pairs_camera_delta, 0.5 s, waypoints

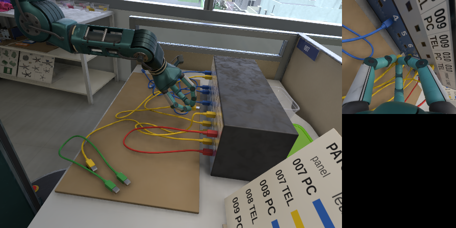R 62 -33 688, 65 69 33, 23 23 -95, 8, tips 0 -15 151, 5 3 149, -13 8 151. Base. Camera 442, 7 -82 -57

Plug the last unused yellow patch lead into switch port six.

position x=+25 y=+26 z=+8 rotation rx=+0.4 ry=-1.4 rz=-2.3 grip=-8 thumb thumb_x=-1 thumb_y=+10 thumb_z=-5 index index_x=-4 index_y=-2 index_z=-2 middle middle_x=+9 middle_y=-10 middle_z=-6 | base forward=+0 left=+0 turn_left=+0.0
